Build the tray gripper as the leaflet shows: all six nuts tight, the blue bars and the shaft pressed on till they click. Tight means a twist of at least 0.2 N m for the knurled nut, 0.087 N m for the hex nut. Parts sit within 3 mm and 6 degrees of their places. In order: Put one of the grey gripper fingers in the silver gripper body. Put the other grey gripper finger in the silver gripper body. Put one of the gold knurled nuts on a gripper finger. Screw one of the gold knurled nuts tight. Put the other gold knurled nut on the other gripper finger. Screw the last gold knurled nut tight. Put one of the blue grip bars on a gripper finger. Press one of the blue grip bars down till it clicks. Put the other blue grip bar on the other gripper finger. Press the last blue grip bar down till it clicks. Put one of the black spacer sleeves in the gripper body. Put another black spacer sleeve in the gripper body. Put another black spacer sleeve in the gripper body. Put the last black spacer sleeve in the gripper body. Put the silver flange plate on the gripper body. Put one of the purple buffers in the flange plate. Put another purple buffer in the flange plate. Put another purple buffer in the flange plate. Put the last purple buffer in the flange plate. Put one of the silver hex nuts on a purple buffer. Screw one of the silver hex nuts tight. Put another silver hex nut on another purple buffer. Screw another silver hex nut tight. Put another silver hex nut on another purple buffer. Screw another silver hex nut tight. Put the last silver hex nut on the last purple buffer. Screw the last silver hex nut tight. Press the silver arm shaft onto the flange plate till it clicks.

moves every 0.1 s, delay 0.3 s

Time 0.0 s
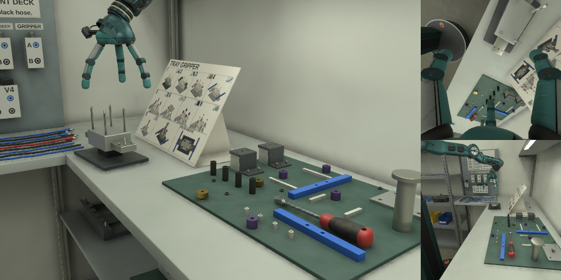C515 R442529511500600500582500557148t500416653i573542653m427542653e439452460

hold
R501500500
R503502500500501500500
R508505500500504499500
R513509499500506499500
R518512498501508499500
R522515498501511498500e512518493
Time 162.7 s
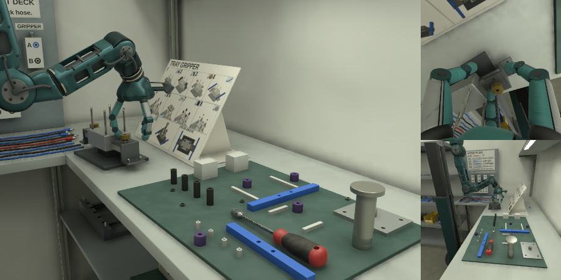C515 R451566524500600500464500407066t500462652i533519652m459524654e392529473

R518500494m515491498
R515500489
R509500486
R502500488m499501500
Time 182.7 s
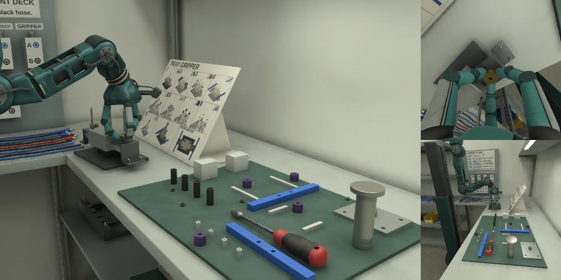C515 R442567519500600500443500418019t500482649i515509649m485508649e383529466

Rt500523487i474483481m526484480
R501499501t500519489i478485485m522486484
R501499501500499500500t500517491i481487488m519488487
Rt500515493i484488490m517489489
R501500501500497500500t500514494i485489491m515490491
R501500501500484500500t500513494i487489492m514491491
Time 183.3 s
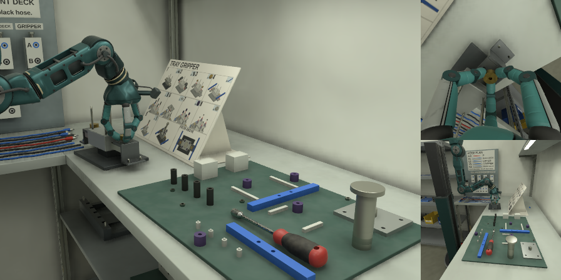C515 R442567519501600501440501420019t500481649i515509649m485508649e382529466

R501500501500470500500t500512494i488490492m513491492
R501500501500462500500t500510495i490491494m511492494
R501500502500463500500t500509496i491492495m509493495
R501500502500475500500i492492495m509493495
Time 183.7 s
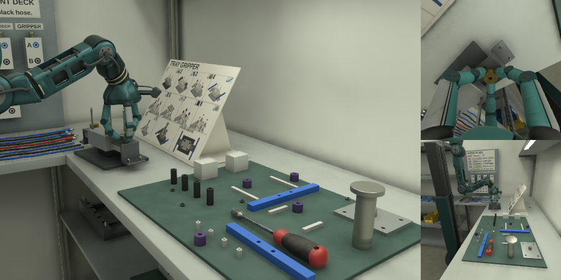C515 R442567519500600500452501412020t500481650i516509650m485509649e383529466

Rt500508497i492492496m508493495
Ri493493496m508494495
Rt500507496i494493496m508494495
Rt500510495i490491494m511492493
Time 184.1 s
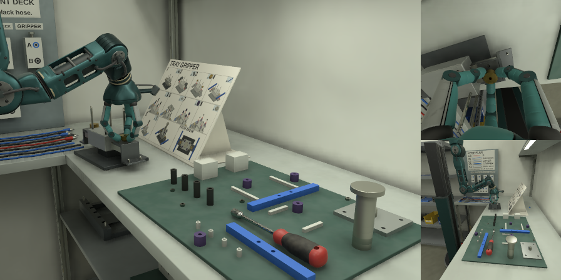C515 R443567519500600500491500400021t500481650i516509650m485509649e387529469

Rt500519489i478485484m522486484
R500500501t500525484i471481476m529482476
Rt500525484i471481477m529482476
Ri472481478m529482477
R500499502500500500500i472481478m528482477
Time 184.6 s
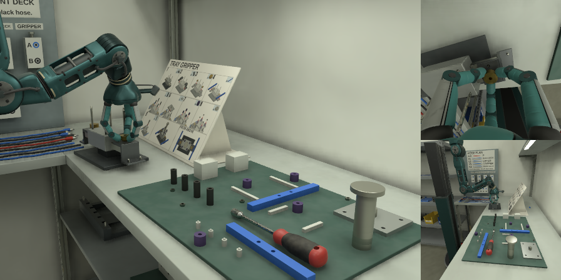C515 R443567519500600500491500400020t500481649i516509649m485509649e387529469

R500499502500503500500i472481478m528482477
R500499502500515500500i472481478m528482478
R500499502500528500500i472481478m528482477
R500499501500536500500i472481478m528482477
R500499502501536499500i472481478m528482477
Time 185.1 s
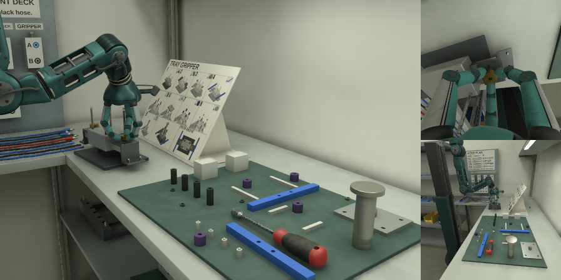C515 R443567519500600500487500401019t500482649i515509649m485508648e387529469

R501499502501523499500i472481478m528482477
R501499502501509499500i472481478m528482477
Ri472481478m528482477
R501499502500500500500i472481478m528482477
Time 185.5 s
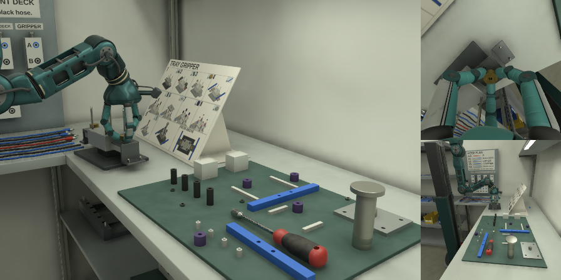C515 R442567519500600500443500418019t500482649i515509649m485508648e383529466

Ri472481478m528482477
Rt500525484i472481478m528482477
Rt500523486i475482481m526483480
Rt500520489i479484485m522485484
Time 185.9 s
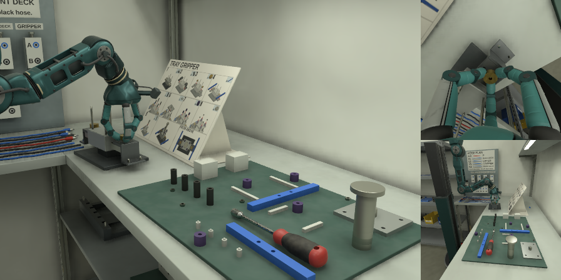C515 R442567519500600501440501420019t500482649i515509649m485508648e382529466

R501499501t500517491i482486488m519487487
Rt500516492i484487489m517488489
R501499501500497500500t500514493i485488491m516489490
R501500501500484500500t500513493i487488491m514490491
R501500501500470500500t500513494i488489493m513490492
R501500501500462500500t500512494i489490493m512491493
R501500502500463500500t500511495i490490494m511491494
R501500502500475500500i491490494m510492494
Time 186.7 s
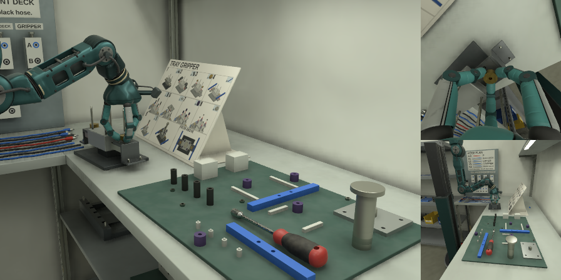C515 R442567519500600501452501412020t500481650i516509650m485509649e383529466

Rt500510495i491490494m510492494
Ri492491495m510492494
Rt500509496i492491495m509492494
Rt500512494i488489492m513490491
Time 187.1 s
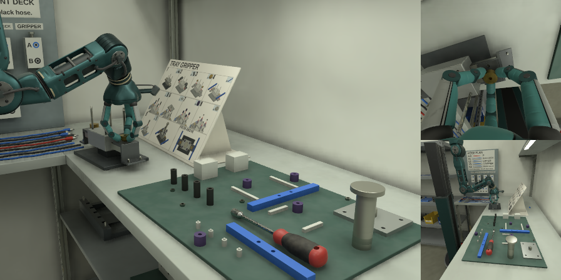C515 R443567519500600500491500400020t500481650i516509650m485509649e387529469

Rt500522487i476482482m524484481
Rt500526484i472480477m529481477
Ri472480477m528482477
Ri473480478m528482477
Ri473481478m528482477
R500499502500502500500i473480478m528482477
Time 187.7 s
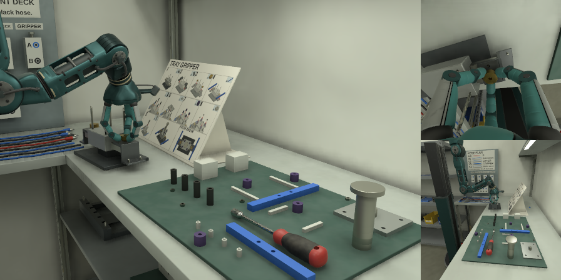C515 R443567519500600500491500400019t500481649i515509649m485508648e387529469

R500499502500515500500i473480478m528482477
R500500502500528500500i473480478m528482478
R500499502500536499500i473480478m528482477
R500499502501536499500i473480478m528482477
R501499502501523499500i473480478m528482478
R501499502501509500500t500526484i473480478m528482478
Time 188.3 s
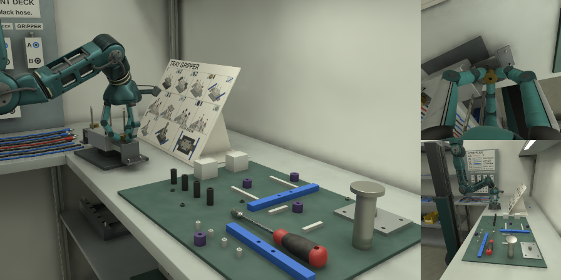C515 R443567519500600500471500404019t500481649i515509649m485508648e385529468

R501499502500502500500i473480478m528482478
Ri473480478m528482478
Ri473480478m528482478
Rt500524486i475481481m525483481
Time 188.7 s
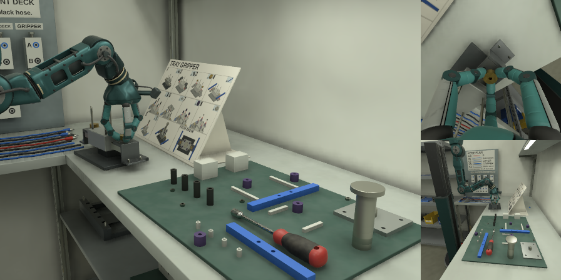C515 R442567519500600501440501420019t500481649i515509649m486508648e382529466

Rt500519489i480484486m520485485
R501499501500499500500t500517491i484486489m517487488
Rt500515493i486487491m515488491
R501500501500497500500t500513493i488488492m513489492
R501500501500484500500t500512494i489488493m512490493
R501500501500470500500t500511494i491489493m511490493
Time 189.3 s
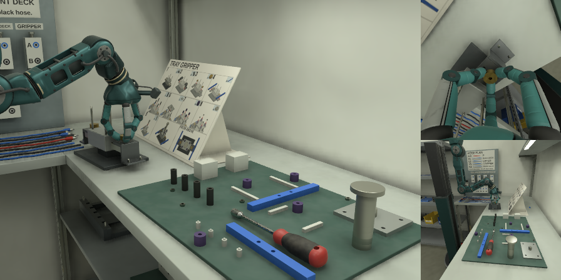C515 R442567519500600500440500420019t500481649i515509649m485509649e382529466

R501500501500462500500t500511495i492490494m510491494
R501500502500463500500i492490494m509491494
R501500502500475500500i492490494m509491494
Ri492489494m509491494
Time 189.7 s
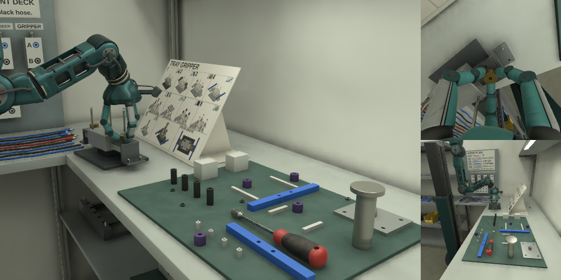C515 R442567519500600500464500407020t500481650i516509650m485509649e383529467

Rt500510495i492490495m509491494
Ri492490495m509491494
Rt500513493i488488492m513489491
Rt500523487i476481482m524483482
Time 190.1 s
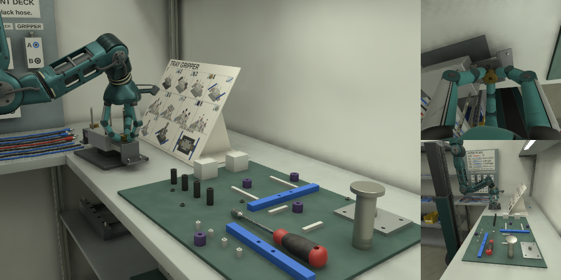C515 R443567519500600500491500400020t500481650i516509650m485509649e387529469

Rt500526484i472479478m528481477
Ri473480478m528481477
Rt500526483i473480478m528481477
Ri473480478m528481477
R500500502500503500500i473480478m528481477
R500499502501515500500i473480478m528481478
R500499501501528500500i473480478m528481477
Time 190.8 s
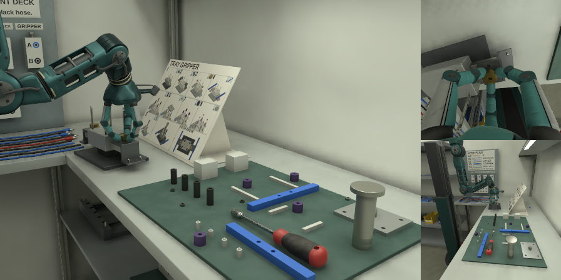C515 R443567519500600500491500400019t500481649i515509649m485508649e387529469

R500500501500536500500i473480478m528481477
R500500502500536499500i473480478m527481477
R501499502500523499500i473480478m527481478
R501499502501509500500i473480478m527481478
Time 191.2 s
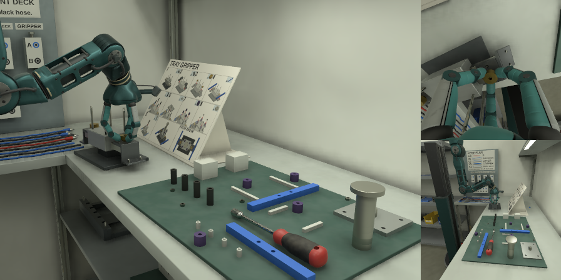C515 R443567519500600500471500404019t500481649i515509649m485508649e385529468

Ri473480478m527481478
Ri473480478m527481478
Rt500523486i476481481m525482480
Rt500519489i481484486m520485485
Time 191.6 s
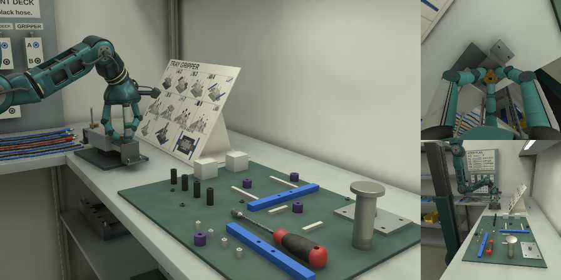C515 R442567519500600500440500420019t500482649i515509649m485508648e382529466

R501499501t500516491i484485489m517487488
Rt500514493i487487491m514488491
R501500501500497500500t500513493i489488492m512489492
R501500501500484500500t500513494i490488493m512489493
R501500501500470500500i490488493m511490493
R501500501500462500500t500512494i490488493m510490493
R501500502500463500500i491489494m510490493
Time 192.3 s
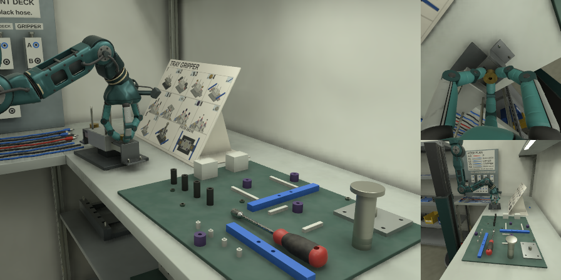C515 R442567519500600501443501418020t500481649i516509650m485509649e382529466

R500500502500475500500i492489494m509490493
Rt500511495i492489495m509491494
Ri492489495m509491494
Ri491489494m510490494
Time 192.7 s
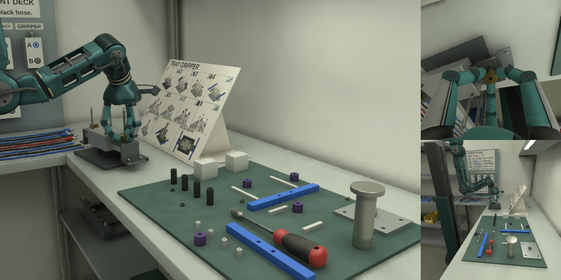C515 R443567519500600500487500401020t500481649i516509650m485509649e386529468

Rt500515492i487486491m514488491
Rt500524485i475480480m525482480
Rt500526483i473479477m527481477
Ri473479477m527481477
Ri473480478m527481478
Ri473480478m527481478
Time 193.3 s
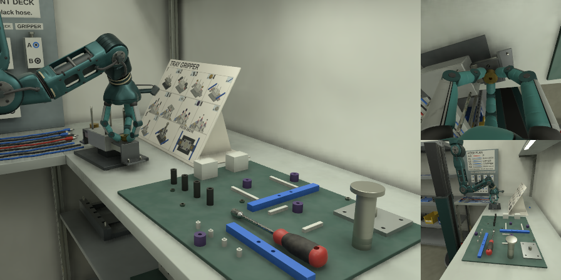C515 R443567519500600500491500400020t500481649i516509650m485509649e387529469

R500499502500502500500t500526484i473480478m527481478
R500499502500515500500i473480478m527481478
R500499501501528500500i473480478m527481478
R500499501501536500500i473480478m527481478
R500499502500536500500i474480478m527481478
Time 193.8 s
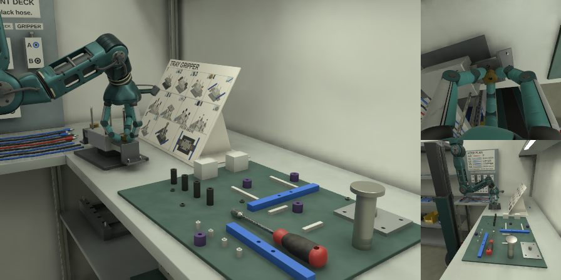C515 R443567519500600500487500401019t500482649i515509649m485509648e387529469

R501499502500524499500i474480478m527481478
Ri474480478m527481478
Ri474480478m527481478
Ri474480478m527481478
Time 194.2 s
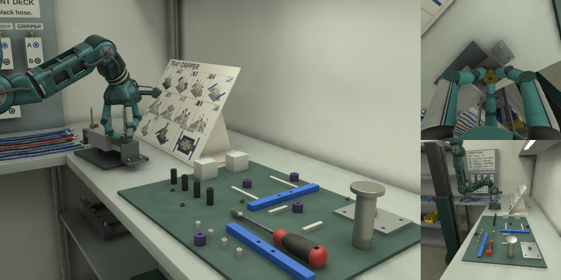C515 R442567519500600500443500418019t500482649i515509649m485508648e383529466

Rt500523486i476481481m524482481
R501499501t500520489i480483485m521484485
Rt500518491i483484488m518486488
Rt500516492i485485490m515487490
R501500501500497500500t500515493i487486491m514488491
R501500501500484500500t500514493i489487492m512489492
R501500501500470500500t500512494i490488493m510489493
R501500501500462501500t500511494i492489494m509490494
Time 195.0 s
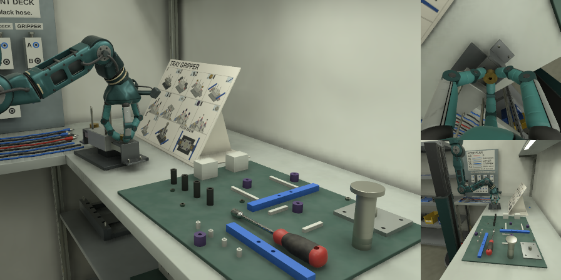C515 R442567519501600500440501420020t500481649i515509650m485509649e382529466

R501500501500463501500i493489495m508491495
R501500502500475500500i493489495m508491495
Ri493489495m508491495
R500500501501497500500t500512494i492489494m509490494
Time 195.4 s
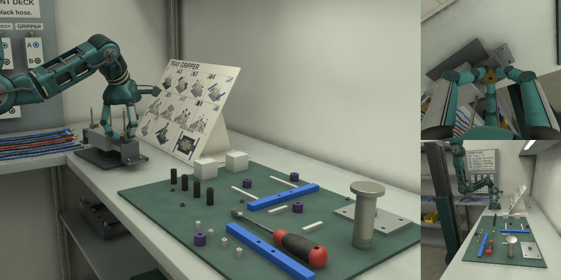C515 R443567519501600500470500405020t500481650i516509650m485509649e385529467

Ri491489494m510490494
Ri491488494m509490494
Rt500515492i487486491m514488491
Rt500524485i475480480m525482480
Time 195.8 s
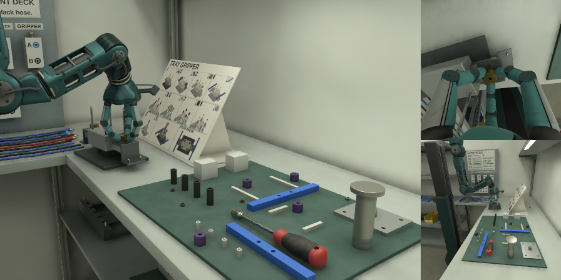C515 R443567519501600500491500400020t500481649i516509650m484509649e387529469

Rt500526484i473479478m527480478
Rt500527483i473479477m527481477
R500500502500500500500i474479478m527481478
Ri474479478m526481478
R500499502500502500500i474479478m526481478
R500500502500514500500i474479478m526481478
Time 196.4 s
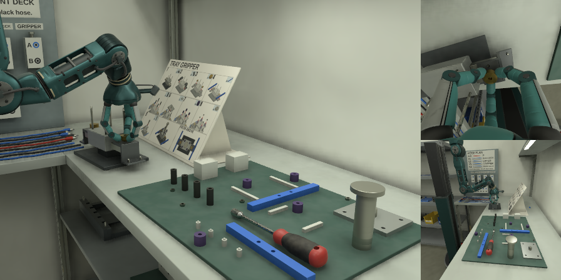C515 R443567519501600500491501400019t500481649i515509649m485508648e387529469

R500500502500528500500i474479478m526481478
R500499501501536500500i474479478m526481478
R500499502501536500500i474479478m526481478
R501499502501524500500i474479478m526481478
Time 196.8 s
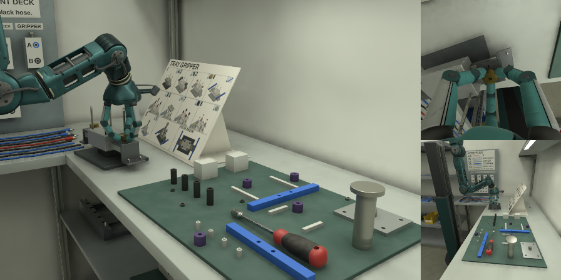C515 R443567519501600500483500402019t500482649i515509649m485509648e386529468

Ri474479478m526481478
Ri474479478m526481479
Ri474479478m526481478
Rt500523486i476481481m524482481
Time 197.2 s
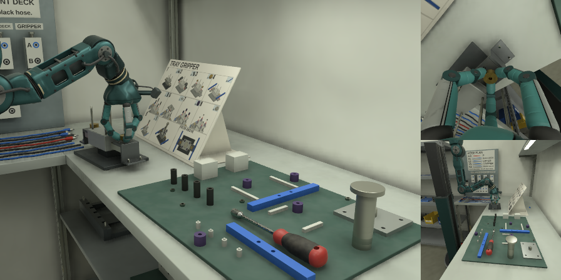C515 R442567519500600500441500419019t500482649i515509649m485508648e382529466

Rt500520489i481483485m519484486
R501500501t500517491i484484488m516486489
R501500501500499500500t500515492i487486490m514487490
R501500501500496500500t500514494i488487492m512488492
R501500501500484500500t500513494i490487493m511489493
R501500501500471500500t500514493i490487493m510489493
R501500501499462500500t500512494i491488493m509490494
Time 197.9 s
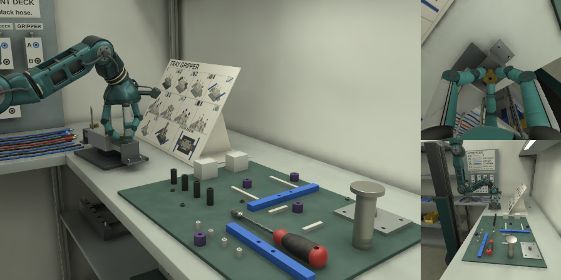C515 R442567519501600501441501420020t500481649i515509650m485509649e382529466

R501500502500462500500t500510495i493489494m508490495
R500500502500475500500i494489495m507491495
Rt500511495i494490495m506491496
Ri494490495m507491495
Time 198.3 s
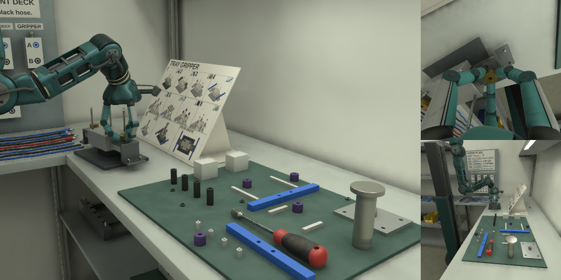C515 R443567519501600500477500403020t500481650i516509650m485509649e384529467

Ri494490495m507491495
Rt500514493i489487492m511488492
Rt500523486i477481482m522482482
Rt500527483i473479478m527480478
Ri473479478m527480478
Ri474479478m526480479
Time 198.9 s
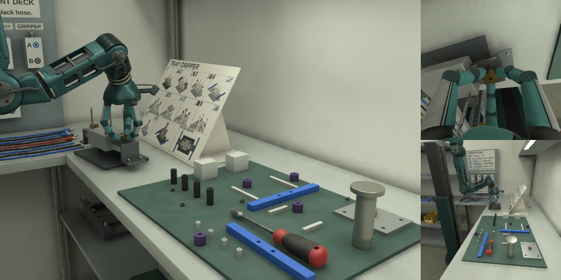C515 R443567519501600500491500400020t500481649i516509650m485509649e387529469

Ri474479478m526481479
R500500501501502500500i474479478m526481479
R500500501501515500500i474479478m526481479
R500500501500528501500t500527483i474479479m526480479
R500500502500536501500i474479479m526480479
R500500502500536500500i474479479m526480479
